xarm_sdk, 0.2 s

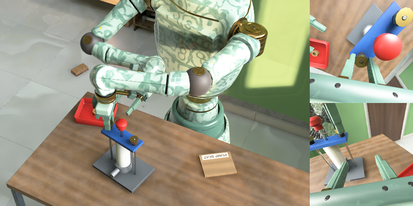R 462 -25 158, 95 6 -31, 7 -100 0, 64. L 579 36 210, -1 1 -100, 85 52 -1, 29. Base. Camera 1299 878 1394, -53 -47 -70, -67 74 1
right.set_servo_cartesian([462.4, -24.5, 158.3, -179.6, -71.9, 3.4])
right.set_gripper_position(494)
left.set_servo_cartesian([579.3, 35.7, 210.1, -179.7, -0.5, 121.3])
left.set_gripper_position(221)
base.move(0.0, 0.0, 0.0)

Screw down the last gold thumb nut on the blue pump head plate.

right.set_servo_cartesian([462.7, -24.5, 158.2, -179.6, -71.9, 3.4])
left.set_servo_cartesian([580.7, 36.3, 209.6, -179.2, -0.3, 93.8])
left.set_gripper_position(190)
base.move(0.0, -0.2, 0.0)
